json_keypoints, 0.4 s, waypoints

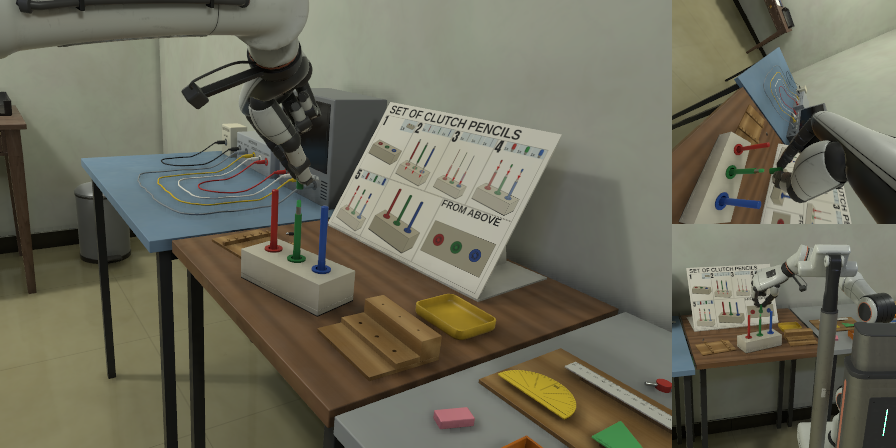R 482 324 198, 50 11 -86, -11 99 6, 0, tips 21 53 176, 23 79 178, 9 65 89, -15 61 80, -31 59 72. Camera 249 -454 388, 34 89 -32, 94 -34 6
{"arm": {"points": [421.9, 311.5, 301.0, 482.6, 314.6, 197.1, 480.4, 334.4, 198.3], "thumb": [20.8, 53.3, 175.9], "index": [22.8, 79.1, 178.1], "middle": [9.2, 64.5, 89.3], "ring": [-14.7, 61.1, 79.8], "little": [-31.1, 59.5, 72.2]}}

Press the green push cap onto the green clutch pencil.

{"arm": {"points": [420.9, 311.6, 292.9, 481.9, 316.0, 189.2, 479.6, 335.8, 190.6], "thumb": [23.1, 71.2, 169.8], "index": [25.8, 61.2, 171.1], "middle": [9.2, 64.5, 89.1], "ring": [-14.6, 60.8, 79.9], "little": [-30.2, 59.1, 72.6]}}
